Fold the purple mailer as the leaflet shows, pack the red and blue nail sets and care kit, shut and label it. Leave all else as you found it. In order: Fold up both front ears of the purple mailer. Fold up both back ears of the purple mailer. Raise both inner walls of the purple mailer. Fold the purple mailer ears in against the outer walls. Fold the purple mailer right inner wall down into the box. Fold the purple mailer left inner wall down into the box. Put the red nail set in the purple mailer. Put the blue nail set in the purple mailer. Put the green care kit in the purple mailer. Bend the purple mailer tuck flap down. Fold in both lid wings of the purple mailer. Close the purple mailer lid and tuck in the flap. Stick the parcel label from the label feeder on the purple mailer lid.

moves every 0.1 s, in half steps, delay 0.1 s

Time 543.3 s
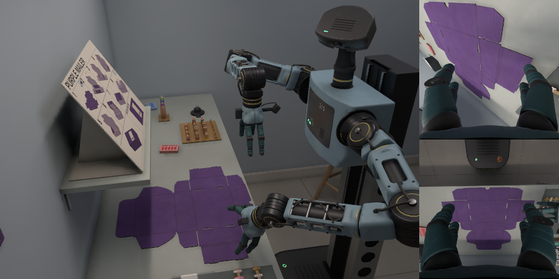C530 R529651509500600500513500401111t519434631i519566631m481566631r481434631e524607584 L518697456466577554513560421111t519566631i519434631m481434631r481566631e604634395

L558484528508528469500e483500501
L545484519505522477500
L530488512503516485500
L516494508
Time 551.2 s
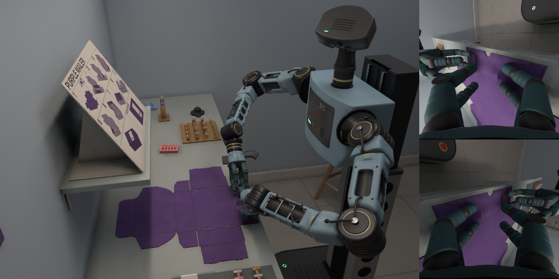C530 R521707523510567426509426434038t518473631i519528631m481528631r481473631e546646629 L525707498490567574509574434039t518528631i519472631m481472631r481528631e582653404

Rr500497500 L502504501
R500480507 L503482492t500506501r500502501
R496440524r500497500 L504440476
R494406549t501495500r500499500 L506408451
R492396574 L512396427r500499500
R483414592504498501500t500502500 L508414407497500501500t500498500r500499500
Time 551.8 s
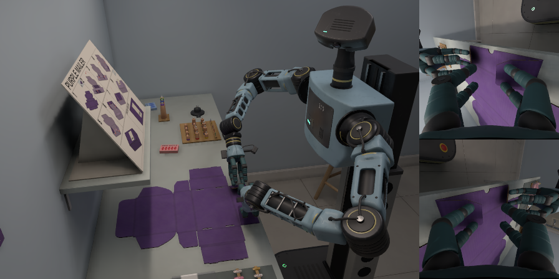C530 R520699527510567426509426434044t519467632i519528631m481528631r481471631e549642633 L525700494490567573510574433045t518533632i519472631m481472631r481529631e585649401

R464444599512498500500t500504500 L492442395488500500500t500496499
R435472589518498502500t499505500e513470513 L462470397481502497500t500496499
R403492568524500504500 L426492409476502496500
R381504544527500503500 L398504426474500495500
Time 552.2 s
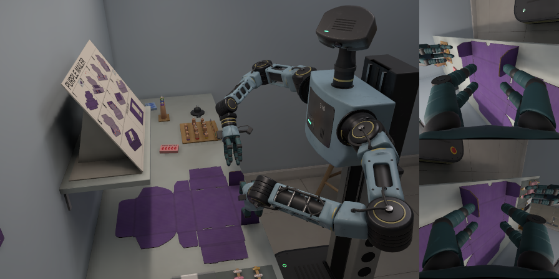C530 R515688542509571430510429430042t519470632i519528631m481528631r481471631e557636639 L524688477490571570510570430042t518530631i519472631m481472631r481529631e592640397

R368510526528500504500 L380510439472500496500t500499500e406516534
R370516513528500504500 L379518452472500496500
R376524503524500504500 L381524463475500498500
R383534496521502504500 L386534473479498499500
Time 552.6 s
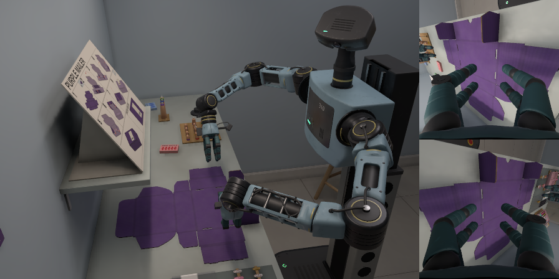C530 R494690548509581442511441420040t518471631i519528631m481528631r481471631e546636632 L505690466493581558511559420040t518529631i519472631m481472631r481529631e579643402

R390546490517502504500e429512411 L390544478481498500500
R395558489518502505500 L396558480481498500500
R402568489518502505500 L404568483479500499500
R427570488518500505500 L426570490481500500500
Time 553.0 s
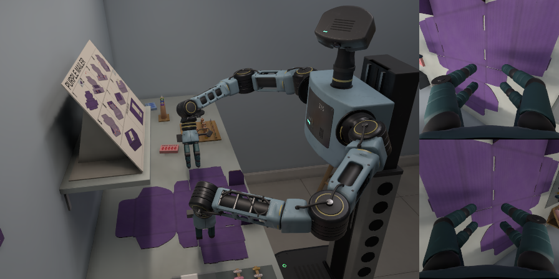C530 R477696548508586450511449415040t518471631i519528631m481528631r481471631e533638617 L488696462494586550512551415040t518529631i519472631m481472631r481529631e563646412

R458562487516500505500 L456562502484498499500
R484548487 L483548508489498502500
R499534490 L496534509
R505522489 L501522513
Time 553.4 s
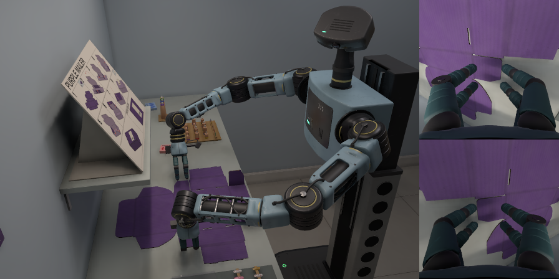C530 R465709546507591459513458410040t518471631i519528631m481528631r481471631e527642604 L476709460495591542513542410040t518529631i519472631m481472631r481529631e554648423

R505510482 L500512519
R505502482493502500500 L500502519507500500500e496500509
R502498489478500497500 L500498512522500503500r500501500e502506501
R502496501463500495500t501499500 L502494501537500505500
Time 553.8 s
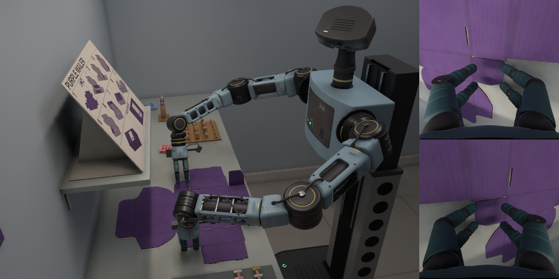C530 R465711543505591459513458410040t518472631i519528631m481528631r481471631e527643603 L476711462494591541512541410040t518528631i519472631m481472631r481528631e553649424

R500494507454500494500t501501500r500501500 L502494494546500506500
R500490507451500492500r500502500 L503490492549500506500r500498500
R500482507451500492500 L502482494551500507500
R502470501458500494500r500503500 L502470501542500506500
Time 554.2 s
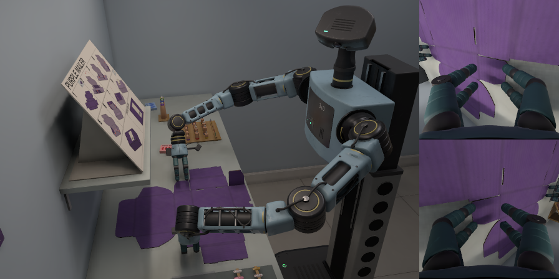C530 R465709544508580440511439421042t519470631i519528631m481528631r481470631e529647605 L476709462492580560511560421042t518530631i519472631m481472631r481530631e556652423

R505454489t500504499 L501454513527500506500t500497500r500496500
R509442472486500500500r500505500e499484509 L501442532t500495500
R512438453t500506499r500507500 L498438551t500493500r500493499
R513446432t500508499 L495446571r500491499
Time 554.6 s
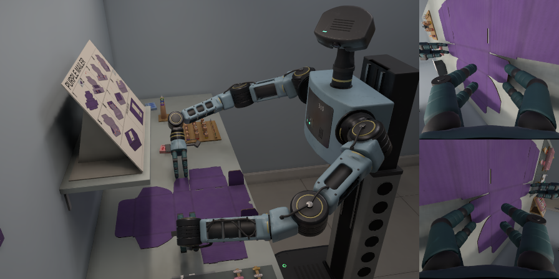C530 R465704544510569428509427432044t519467631i519528631m481528631r481467631e531649607 L476704461490569572510573432045t518533631i519472631m481472631r481533631e558653421

R516462413r500509500 L490462589t500491500r500490499
R517488401t499506500r500506500 L489488601t501493500
R517512401t500499501r500499501 L488514602t501501501r500499501
R514532409t500493503r500493502 L490534592t501507502r500505502e480518537
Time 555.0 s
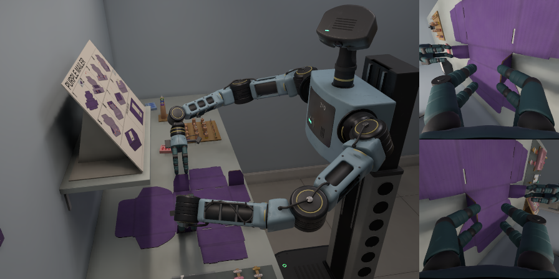C530 R466694535509568427510427433033t519479629i519528631m481528631r481479630e529645606 L475694471489568572509573432032t518521630i519472631m481472631r481521629e555651423

R514548421t500489503r500489503 L493548581t500511503r500509503e480520542
R512560438t500486504r500486503 L494560561t500514503r500512503e483520541
R510558459t500494501 L497558541t500509501r500507501
R510548478t500496500r500496500 L502548523
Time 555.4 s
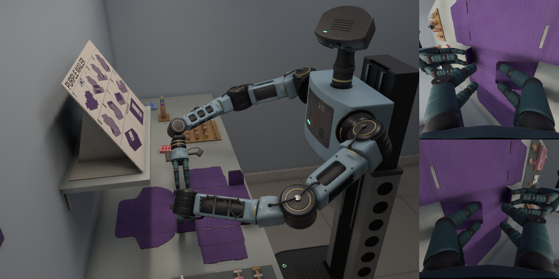C530 R468701518511567426509426434038t519473631i519528631m481528631r481475631e527649598 L472701487490567573509574434038t519526631i519472631m481472631r481525631e552654430

R505530492r500499500 L503530509t500504500
hold
hold
hold
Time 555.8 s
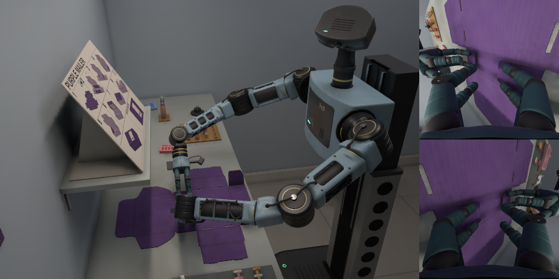C530 R469707516510567426509425434040t519472631i519528631m481528631r481472631e528652594 L472707490490567574509574434040t519529631i519472631m481472631r481528631e552656433

Rr500499500
R502496501t500503501i500495500m500495500r500504500 L502498501t500497501i500505500m500505500r500495500
R498462513503500499500t500504500e496478517 L503464488498500499500t500496500
R496424531507500500500t500504500r500504500e493454536 L504426472494500498500t500495500
R497398556515500503500t500509497i500486496m500486496r500514496 L512398446484500499500t500491498i500513497m500513497r500487497
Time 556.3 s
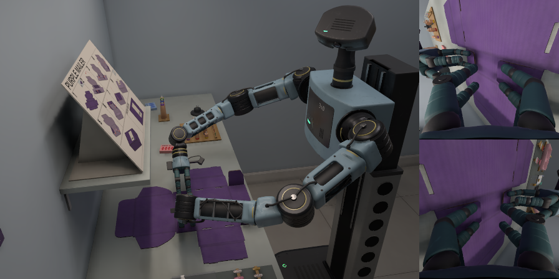C530 R469706516510567427509426434035t519474631i519525631m481525631r481475631e528651595 L472706490490567573510574433035t519526631i519475631m481475631r481525631e552656432

R500400577523500505500t500517494i500475490m500475490r500525490 L521400428478500497500t500483494i500524491m500524491r500475490
R503428598532500506500t500500501i500501500m500501500r500499500 L531426408469500496500t500500501i500499500m500499500r500501500
R507456610537500505500 L539456396463500495500t500505502
R519488617541500503500r500486505e519456555 L549486391459500493500e532462447
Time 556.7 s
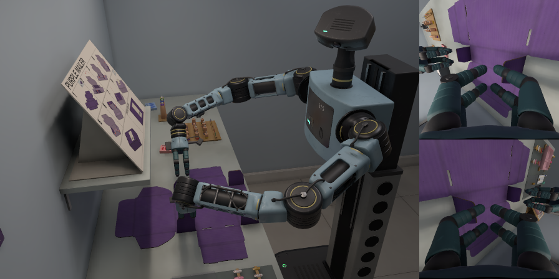C530 R468690528508575435511434425006t519486628i519509626m481509626r481491626e528641605 L475690479490576565510565425007t519514628i519490627m481490627r481509626e554648423

R530508620543500504500t500496501e524462559 L560508393457502493500i500493502m500493502e539466447
R543524617544498505500 L573524399455502492500
R552534610546498506500 L582534408455500492500t500501500
R564546599540498505500 L589546422461500494500
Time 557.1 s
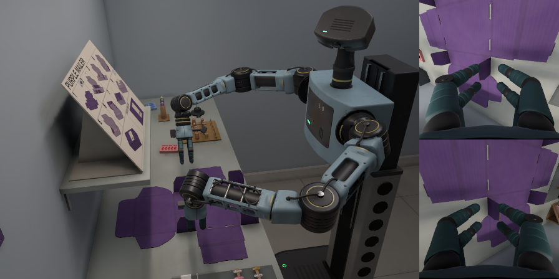C530 R472690548505589455512454412028t519477631i519522631m481522631r481478631e532634616 L484691460493589544512545412028t519522631i519478631m481478631r481522631e561642413

R572558587536500504500 L592558436466500494500
R573572571529500502500 L589572451471500493500
R564578556525500502500 L578578465476500494500
R543572533518500502500 L553572482483502496500
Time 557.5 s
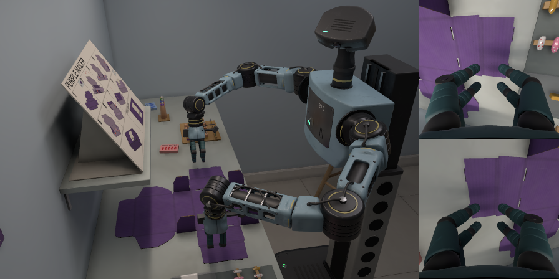C530 R483700564503597475513475404029t519477631i519522631m481522631r481477631e539633626 L498700448496597525514525404029t519523631i519477631m481477631r481523631e572641405

R523560513 L526560493
R507544500 L509546501
R503532495e490506489 L503532507
R504518486 L500518514
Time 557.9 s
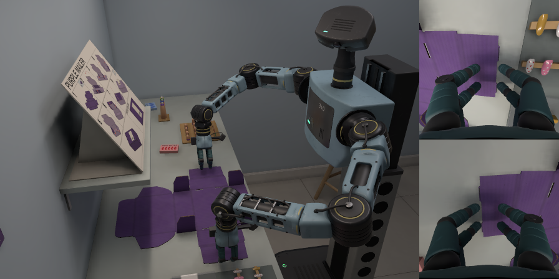C530 R488711568502598482513482402029t519477631i519522631m481522631r481477631e541636628 L505711445497598518513518402029t519523631i519477631m481477631r481523631e575643404

R507506478498500499500 L499506523502500501500
R505502482485500497500 L500502519516500501500
R503498492468500494500 L499498509531500504500
R500496500457500493500 L501496498542500506500
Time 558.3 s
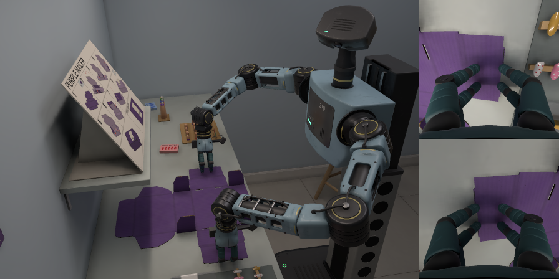C530 R489712565502598481513481403030t519476631i519522631m481522631r481476631e540636626 L505712448497598519513519403030t519524631i519477631m481477631r481524631e574645405

R499494504452500493500 L502494497548500507500t500498500
R499490504451500494500t500504500r500502500 L502488494551498507500r500497500e530500486
R501482503449500493500t500505499 L501482496551500507500r500496500
R502474501449500493500t500507499 L501474498551500507500t500496499
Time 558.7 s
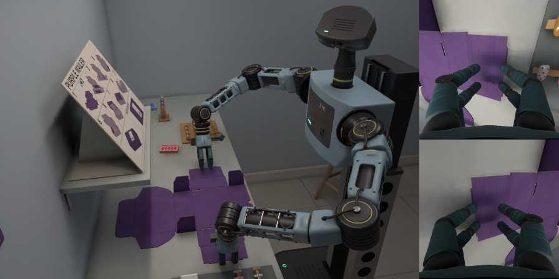C530 R489711566506591458512458410033t519473632i519523631m481523631r481476631e545638631 L505711447495591542512543410031t519525631i519477631m481477631r481525631e579645402

R501464498449502493500r500504499 L501464503549500508500t500495499r500494500
R502456489453502496500t500510498 L501456510545500508500r500492499
R503454481459502497500t500512498r500506499 L500454522541500507500t500491498r500490499
R505456467471500498500t499514498r500507499 L497458534528500504500t500489498r500489498
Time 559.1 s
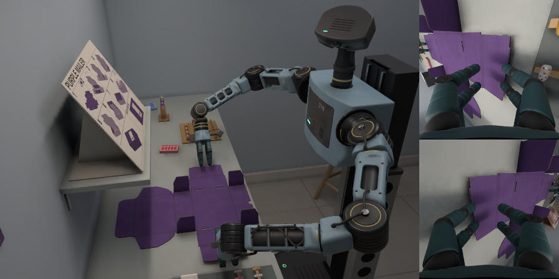C530 R488706567510576436510435425037t519469632i519523631m481523631r481473632e549640634 L505706446491576564510565425035t519529632i519477631m481477631r481529632e583645401

R508462455t499517497r500501499 L496464547t500488498r500487498
R508470443t499520497r500499500 L495470559t500488498r500487498
R509480434t499519497 L493480565
R509488434e488498492 L494490561t500499501
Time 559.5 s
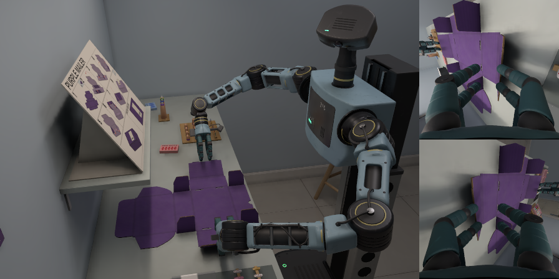C530 R489698564511570429510428431032t519474630i519523631m481523631r481479631e549640634 L504698450489569571509572431026t519520630i519477631m481477631r481521630e584645400

R509488439t500497502 L494492556t500505502r500504502
R510492440t500493503 L494498561504500501500t500508503r500507503
R509498442t500491503 L495502563t500510503r500509503
R506496461t500489503 L496500543t500511503r500510503
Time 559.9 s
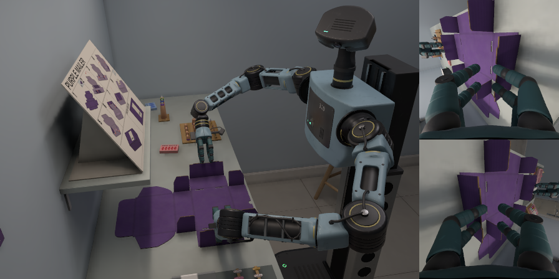C530 R490696552511568427509426433017t518489628i519523631m481523631r481476631e547639632 L503695461490568573509574433020t519514629i519477631m481477631r481513629e582646402

R503490488t501488503 L501492513t500511503r500511503
R499480516t501489503r500503500 L505482482t500511502r500510502
R499478535502500501500t501490502 L508478462497500501500t500510502r500510502e509478489
R495486552519500503500t500491501r500504499 L509486449481500497500
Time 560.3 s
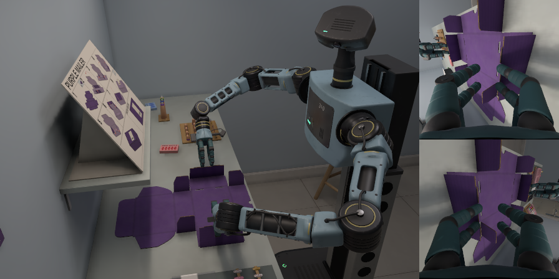C530 R491694549510567427509426433026t519480631i519523631m481523631r481475631e546640631 L502694465490567573509574434027t519521631i519477631m481477631r481521631e581647402

R495498563539500506500 L512500438460500495500t500506501
R492518567554500509500r500504499 L511518436445500493500r500504500
R493532562558500509500t500502500 L512534438441500492500t500502500r500499499
R495546544557500508500t500504499r500500501 L508544455443500492500t500496499r500496499
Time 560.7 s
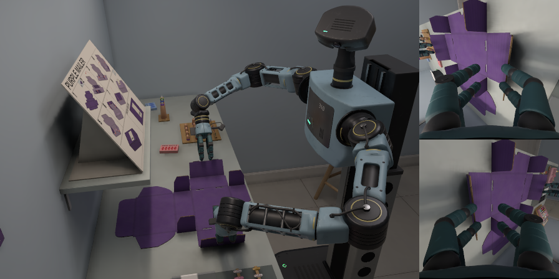C530 R490694558508579439511439422034t519472632i519523631m481523631r481478631e548636633 L504694455491579560511561422035t518528632i519477631m481477631r481528632e582642400

R495550526551500507500t500505499r500499500 L505550474452500493500t500495499
R498546503539500506500 L499546497463500495500t500495499
R502536487527500506500r500499500e471498474 L498536513473500497500
R505522482517500504500 L500522519482500498500
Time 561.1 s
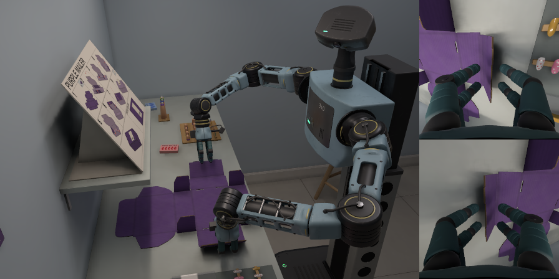C530 R489702564505594465513465407030t519476631i519523631m481523631r481478631e544635631 L504703449495593535513536407031t518525631i519477631m481477631r481524631e578641402

R504512486 L502512516
R504506493504500501500 L501504510494500501500
R502502497
L502500501
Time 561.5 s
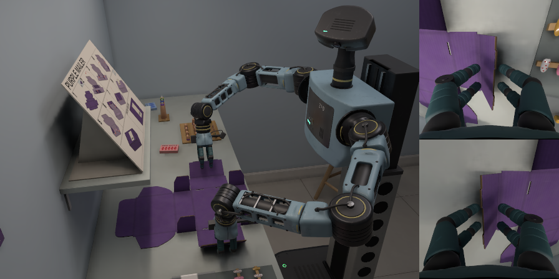C530 R489706562504596472513472405029t519477631i519523631m481523631r481477631e542635628 L504706451496596528513528405030t518523631i519477631m481477631r481524631e575642403

L503500499500500500500
hold
hold
Rt500504500i500496500m500496500r500505500 L501498503496500499500t500495500i500504500m500504500r500494499
R503498499503500499500 L499496504494500498500
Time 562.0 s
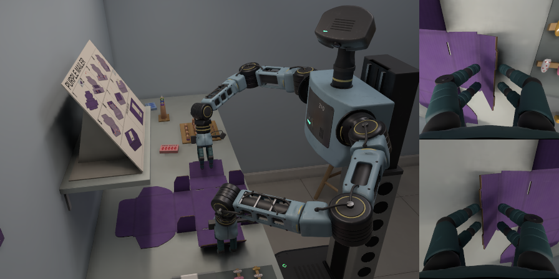C530 R489706562504596472513472405029t519477631i519523631m481523631r481477631e541635628 L504706451496596527513528405030t518523631i519477631m481477631r481524631e575642404

R503498499504500501500t500504500 L498496506491500499500t500495500i500504500m500504500r500494500
R503496499t500504500i500496500m500496500r500505500 L499496504491500499500t500495500i500504500m500504500r500495500
Rt500504500i500496500m500496500r500505500 L501496503t500495500i500504500m500504500r500496500
R503498499503500502500t500504500i500496500m500496500r500505500 L501496503496500499500t500495500i500504500m500504500r500495500
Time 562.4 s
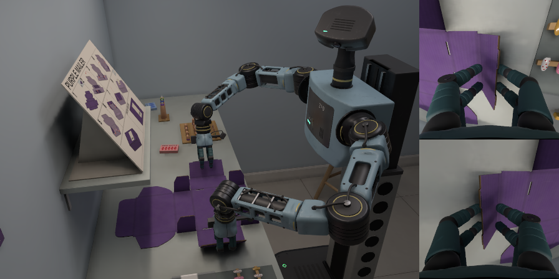C530 R489706562504597474513474404021t519481631i519519631m481519631r481482631e541635628 L504706452497597523513523404020t518518631i519481631m481481631r481518631e573642404

R502494497511500502500t500504500i500496500m500496500r500505500 L501494506489500498500t500495500i500504500m500504500r500495500
R504490491519500503500t500504500i500496500m500496500r500505500 L501492510481500497500t500495500i500504500m500504500r500495500
R505486482534500503500t500504500i500496500m500496500r500501500 L500486519469502496500t500495500i500504500m500504500r500495500
R506482473544500505500t500504500i500496500m500496500r500499500 L498482525464500496500t500501500i500504500m500504500r500495500
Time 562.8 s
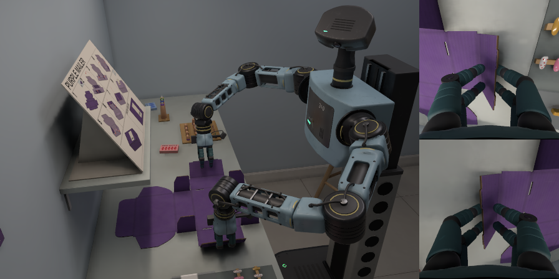C530 R489705562503597477513477404012t519486631i519515631m481515631r481487631e540634626 L504705452498598519514519403011t518513631i519485631m481485631r481513631e571642405

R505478467534500506500t500504500i500496500m500496500 L498478532472500496500t500502500i500504500m500504500r500495500
R506476461521500504500t500499500i500496500m500496500 L496478536i500504500m500504500r500499500
R507478459i500496501m500496501 L497480541t500498499i500501500m500501500r500498499
R508482458i500496501m500496501 L498484544t500490496i500511495m500511495r500487494
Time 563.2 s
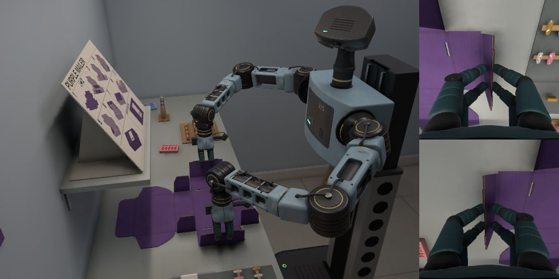C530 R490702557500600499514499401004t519489631i519510631m481510631r481486631e533632619 L503702457500600501514501401006t518512631i519490631m481490631r481509632e564641410

R507490459i500496500m500496500 L497490541t500483492i500521488m500521488r500475486e475494520
R507492464t500508497i500490495m500490495r500512495e486496477 L496492536t500481490i500527483m500527483r500470481
R507484471t500516493i500481488m500481488r500523489e489492481 L498482529
R506470476t500522489i500474481m500474481r500531482e491486485 L499470523
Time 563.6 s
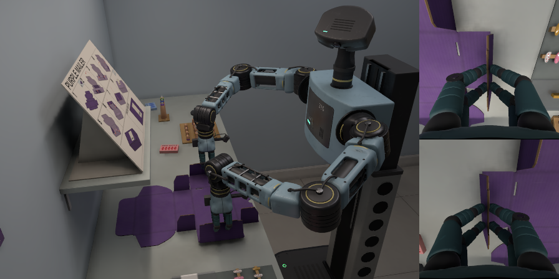C530 R490700551500600500514500401003t519486631i519506631m481506631r481486631e530631614 L502700463500600500514500401000t518507629i519493630m481493629r481507630e560640414

R507458471e491484485 L500456529
R507450464t500519490r500528484e486478477 L498450537t500485492
R509450453e485480471 L497450548
R510454444t500518491 L494454556
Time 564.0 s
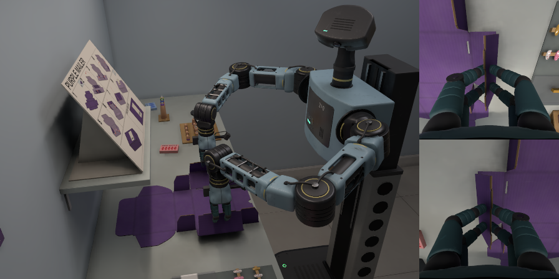C530 R491694545500600501514501401000t519490630i519504630m481504630r481489630e529628611 L502694468500600500514500401000t518506629i519493630m481493630r481507630e557638416

R510464440 L494464561
R510474440 L494474561i500527482m500527482r500473483
R509486446 L494486553
R508492455 L495492544
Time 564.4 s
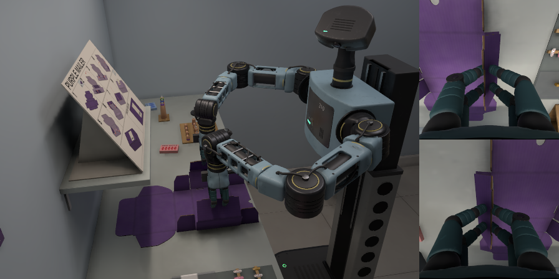C530 R492687537500600501514501401000t519490630i519504630m481504630r481490630e526626604 L500687476500600500514500401000t518506628i519493630m481493630r481506630e552636421

R505498470 L498498529
hold
hold
hold
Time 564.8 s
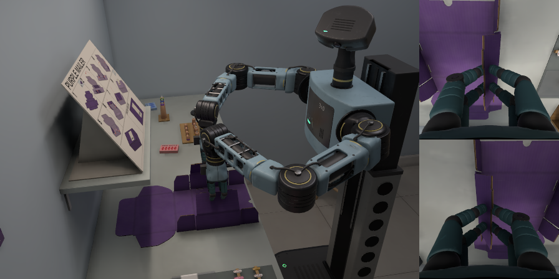C530 R493686530500600501514501401000t519490630i519504630m481504630r481490630e524626599 L500686483500600500514499401000t518506628i519493630m481493630r481506630e549636425

hold
Lt500487493i500527481m500527481
R501502506t500509496i500486492m500486492r500514493 L502502501t500493497i500515492m500515492r500486493
R500504514t500499500i500499500m500499500r500501500 L502502504t500500501i500500501m500500501r500499500
R500502522t500498500i500502500m500502500r500498500 L503502499500502500500t500502500i500498500m500498500r500502500
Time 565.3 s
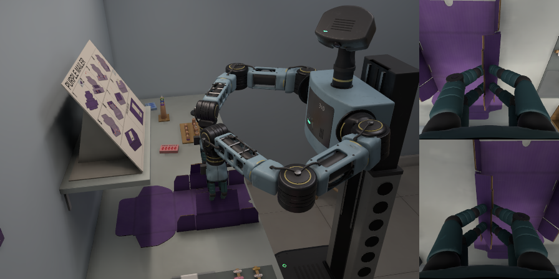C530 R493686530500600501514501401000t519490630i519505630m481505630r481490630e524626600 L500686483500600500514500401000t518506628i519492630m481492630r481506630e549636425

R500500526t500496500i500504500m500504500r500496500 L504500491t500504500i500497500m500497500r500504500
R499484523497502501500t500489500i500515499m500515499r500489500 L504486486t500512500i500490499m500489499r500513500
R501464517t500486501i500518500m500519500r500486501 L504466486502500501500t500517501i500486499m500486499r500517500
R495446516497500501500t500489501i500514500m500514500 L501448484t500512502i500488500m500489500r500517500
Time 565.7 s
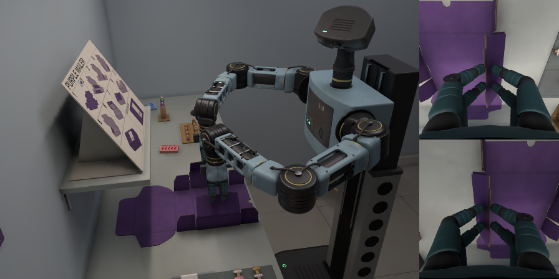C530 R493685534500600500514500401009t519485630i519510630m481510630r481485630e525626603 L500686482500600500513500401007t518511629i519488631m481488631r481512630e549636425

R489436517496500499500t500497501i500507501m500507501r500495501 L496440481504500501500i500494500r500512500
R467446514494500498500r500499500 L480448480507500500500r500502500
R439470506494500498500t500502500r500502500e493486478 L455466481507500500500r500497500
R416500493 L433492482
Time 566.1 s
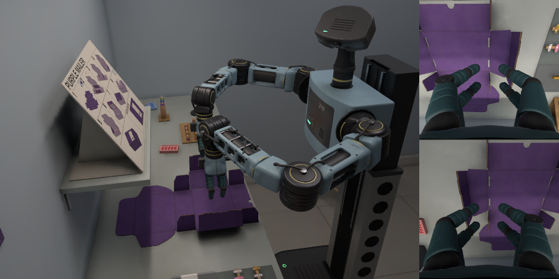C530 R489675537500600497513497401031t519476631i519524631m481524631r481475631e526623606 L498676479500600503513503401029t518523631i519477631m481477631r481527630e550633423

R401524488498500499500 L414518485
R403554487501500498500 L415550488498500499500
R416590490507500497500 L427584488495500497500
R437610495508500498500 L449600491493500496500
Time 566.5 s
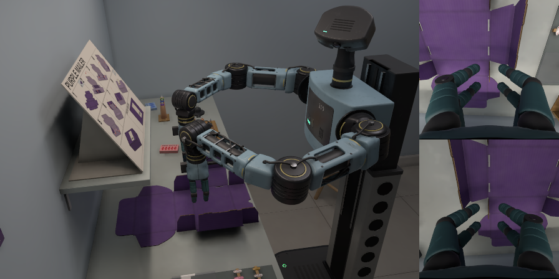C530 R473680535503600496513496401031t519477631i519524631m481524631r481476631e523624596 L484680477501600504513504401029t518523631i519477631m481477631r481523630e546633429

R462610497507500500500 L473594494
R483592496 L489578498496500499500e493524526
R496572495 L498560503
R502552497 L502544504
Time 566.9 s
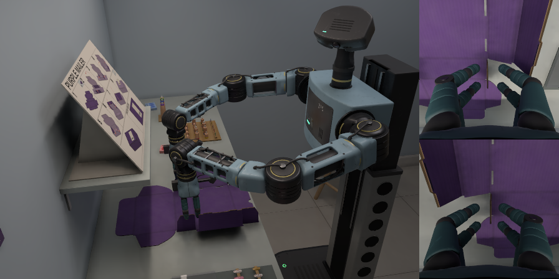C530 R466698534504600500513499401031t519477631i519524631m481524631r481477631e522632585 L479695475504600501513501401029t518523631i519477631m481477631r481523630e543638437

R504536498 L502530504
R503520499 L502518504
hold
hold
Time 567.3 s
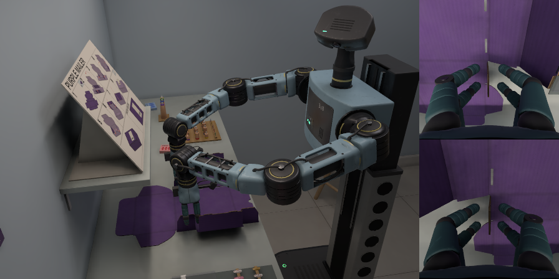C530 R466704534503600500513499401031t519477631i519524631m481524631r481477631e522636583 L478701476504600501513500401029t518523631i519477631m481477631r481523630e543640438

hold
R503498499
hold
Rt500504500i500494500m500494500r500505500 Lt500498500i500502500m500502500r500498500
L502498501t500496499i500506498m500506498r500495499
R501498498t500504500i500494500r500505500 L501498503t500498500i500502500m500502500r500498500
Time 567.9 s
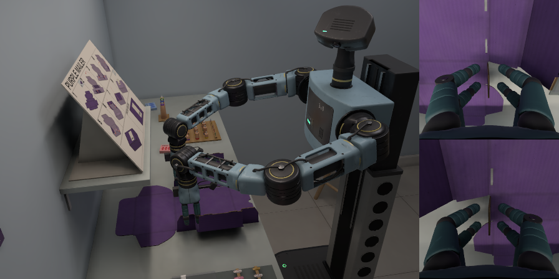C530 R466704533503600500513499401027t519478631i519521631m481521631r481478631e522636583 L478701476504600501513500401028t518522631i519478631m481478631r481523630e543640438

R502498497t500504500i500494500m500494500r500505500 L501498506t500495499i500508498m500509498r500492498
Rt500504500i500494500m500494500r500505500 Lt500501501i500498501m500498501r500502501
R504500498t500504500i500494500m500494500r500505500 Li500498501m500498501r500501501
Rt500504500i500494500m500494500r500505500
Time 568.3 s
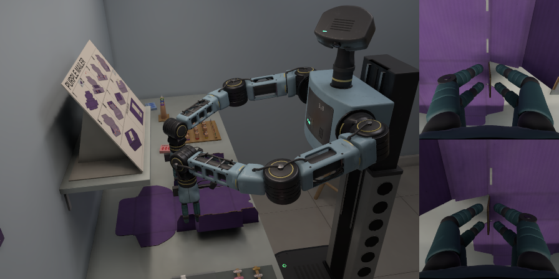C530 R466704533503600500513499401015t519483631i519515631m481515631r481484631e522636583 L478701477504600501513500401021t518519631i519482630m481482630r481519630e543640438

Rt500504500i500494500m500494500r500505500
Rt500504500i500494500m500494500r500505500
Rt500504500i500494500m500494500r500505500
Rt500504500r500505500
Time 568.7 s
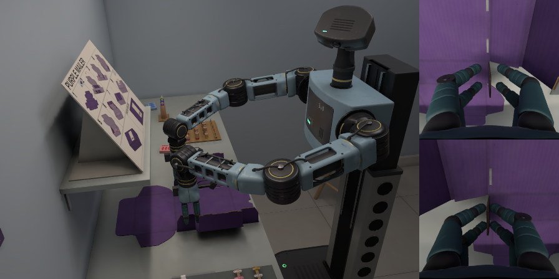C530 R466704533503600500513499401004t519488631i519508631m481508631r481489631e522636582 L478701477504600501513500401025t518521631i519479631m481479631r481521631e543640438

Rt500504500i500499499r500501500 Lm500501500r500499500
Rt500501500i500497499m500497499r500502499 Lm500511498r500490498
Rt500509496i500483491m500483491r500516492 Lm500513496r500487496
Rt500517490i500471482m500471481r500528483 Lm500513495r500487495
Rt500522487i500466475m500466475r500535476 Lm500513495r500487495
